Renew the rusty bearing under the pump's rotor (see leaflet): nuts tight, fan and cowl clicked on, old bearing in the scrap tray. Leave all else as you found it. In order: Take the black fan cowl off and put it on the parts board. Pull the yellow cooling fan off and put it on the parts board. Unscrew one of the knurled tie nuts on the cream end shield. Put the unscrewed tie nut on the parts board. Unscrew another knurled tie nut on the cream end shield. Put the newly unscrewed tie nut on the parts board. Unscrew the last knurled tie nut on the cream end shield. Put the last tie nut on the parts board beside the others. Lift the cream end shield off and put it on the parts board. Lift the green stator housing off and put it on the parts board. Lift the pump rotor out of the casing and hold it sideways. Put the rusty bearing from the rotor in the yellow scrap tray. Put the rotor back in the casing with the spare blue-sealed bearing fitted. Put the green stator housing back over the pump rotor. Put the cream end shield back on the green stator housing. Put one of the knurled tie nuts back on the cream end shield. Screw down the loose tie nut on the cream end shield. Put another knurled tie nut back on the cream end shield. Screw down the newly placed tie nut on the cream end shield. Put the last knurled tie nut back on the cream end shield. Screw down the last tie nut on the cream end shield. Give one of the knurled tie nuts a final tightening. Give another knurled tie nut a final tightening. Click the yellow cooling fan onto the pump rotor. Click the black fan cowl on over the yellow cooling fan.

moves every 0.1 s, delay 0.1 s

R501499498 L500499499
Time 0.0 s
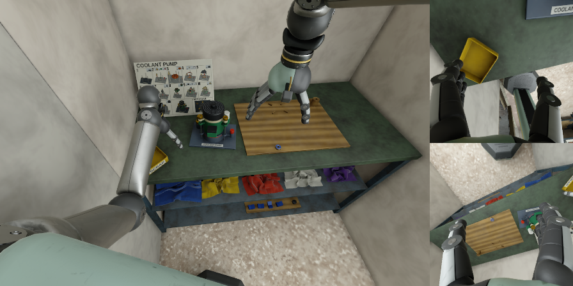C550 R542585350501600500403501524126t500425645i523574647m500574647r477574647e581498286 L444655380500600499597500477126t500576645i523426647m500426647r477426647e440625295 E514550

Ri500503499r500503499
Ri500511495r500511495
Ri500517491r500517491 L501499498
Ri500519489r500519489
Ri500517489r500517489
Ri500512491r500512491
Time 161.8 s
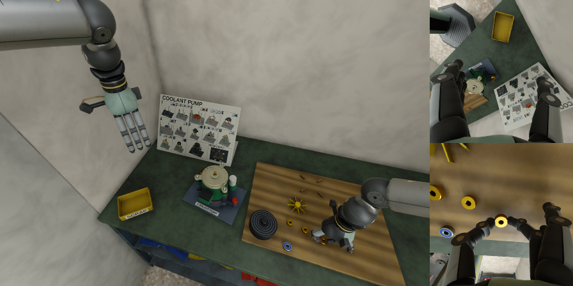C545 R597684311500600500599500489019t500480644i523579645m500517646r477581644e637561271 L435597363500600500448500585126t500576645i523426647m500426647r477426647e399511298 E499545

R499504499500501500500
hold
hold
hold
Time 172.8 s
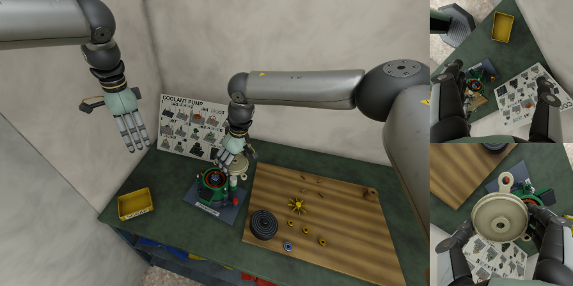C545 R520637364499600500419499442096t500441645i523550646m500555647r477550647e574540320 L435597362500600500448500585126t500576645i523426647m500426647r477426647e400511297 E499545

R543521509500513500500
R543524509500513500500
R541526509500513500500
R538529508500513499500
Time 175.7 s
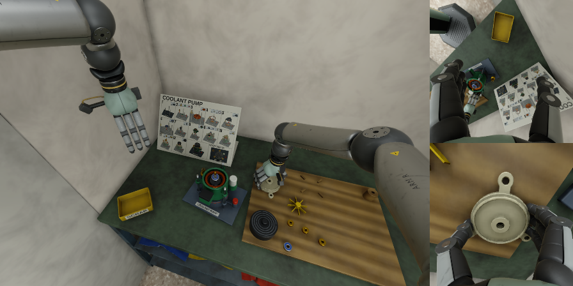C545 R561686376499600501401499486097t500441645i523550646m500555647r477550647e584571316 L435597362500600500448500585126t500576645i523426647m500426647r477426647e400511297 E499545

R500502498499500499500m500501500
Rt500501500i500501500m500501500r500501500
Rt500499500i500502500m500502500r500502500
R500502497t500496500i500507500m500505500r500507500
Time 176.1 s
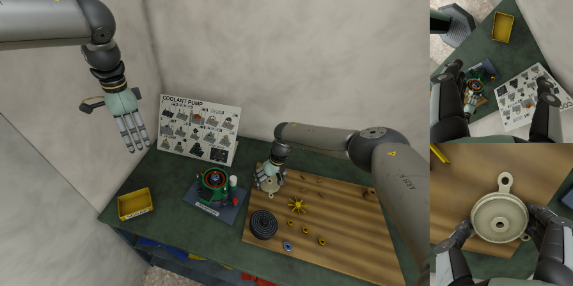C545 R561686376499600500401499486101t500438645i523551646m500557647r477551646e583572317 L435597362500600500448500585126t500576645i523426647m500426647r477426647e400511298 E499545

Rt500495500i500512500m500508500r500512500
Rt500493500i500517499m500510500r500517500
Rt500491500i500518499m500511500r500518499
Rt500492500i500508500m500506500r500516498
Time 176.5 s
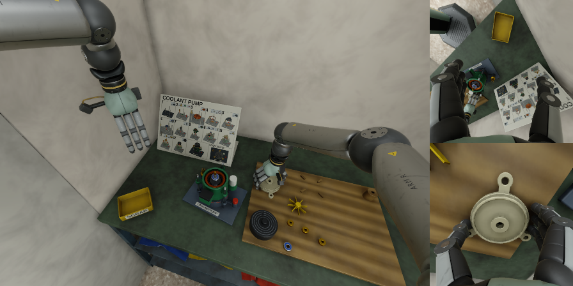C545 R561686376499600500401499486113t500434645i523562647m500564647r477561647e583572317 L435597362500600500448500585126t500576645i523426647m500426647r477426647e400511298 E499545

Rt500494499i500501500r500503500
Rt500497499i500496501r500497501
R502501498r500494501
Rt500501500m500499500r500497501
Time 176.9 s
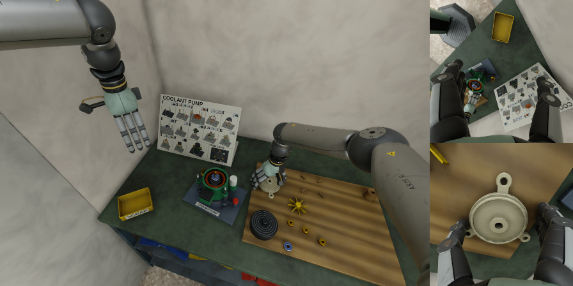C545 R561686376499600500401499486126t500427644i523570646m500571647r477572646e583572317 L435597362500600500448500585126t500576645i523426647m500426647r477426647e400511297 E499545

Rt500505501
Rt500512503i500495501m500495501r500497501
Rt500519504i500491502m500492502r500492502
Rt500522505i500490503m500490503r500491503
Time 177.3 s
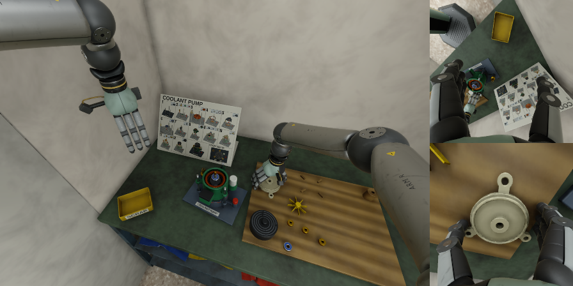C545 R561686376500600500401500486122t500429645i523568647m500569647r477568647e583572317 L435597362500600500448500585126t500576645i523426647m500426647r477426647e400511297 E499545

Rt500518504i500492502m500493502r500493502
R500503497500500501500t500510502i500497500m500497500r500497500
Rt500504500i500500499m500501499r500500499
R500498497t500502500i500501499m500502499r500502499
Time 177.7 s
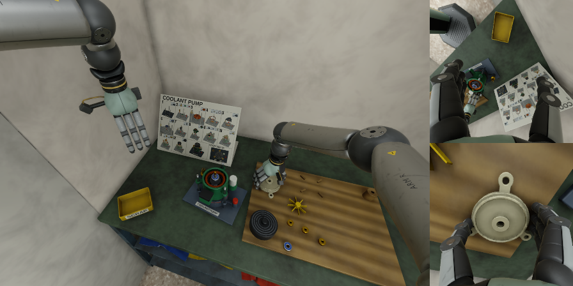C545 R561685376500600501401500486106t500439647i523561648m500562649r477562649e583571317 L435597363500600500448500585126t500576645i523426647m500426647r477426647e400511298 E499545

R499490497t500501499r500501499
R499475498500501501500t500500499m500501499
R498459498500504501500t500489498i500506499m500504499r500505499
R494452497500507500500t500490498i500506499r500505499
